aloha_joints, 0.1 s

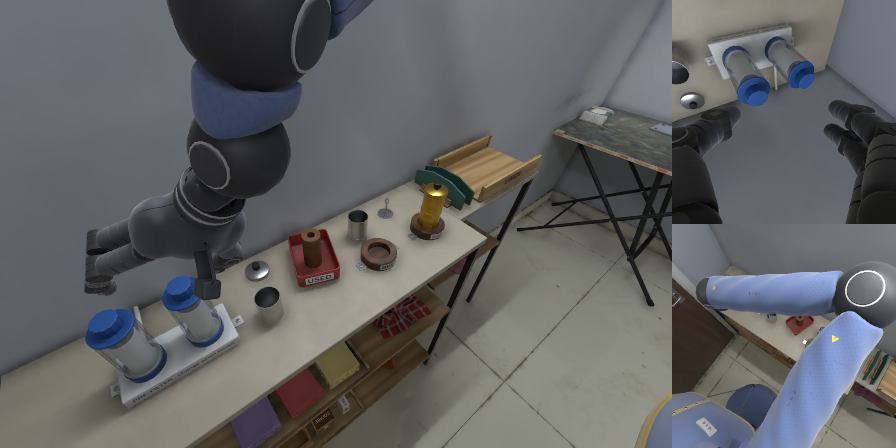R joints 116 10 -109 122 -57 -24 129, 683 199 303, 54 34 -77, 16 86 49, 99, tips 0 -62 177, 15 60 178, -15 60 178. Torso joints 782. Base. Camera 332 200 620, 55 -50 -68, -68 -73 -1
[2.032, 0.173, -1.899, 2.129, -0.997, -0.423, 2.246, 0.65, 0.000, -0.062, 0.177, 0.015, 0.060, 0.178, -0.015, 0.060, 0.178, 0.782, 0.000, 0.000, 0.000]

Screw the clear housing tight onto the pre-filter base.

done
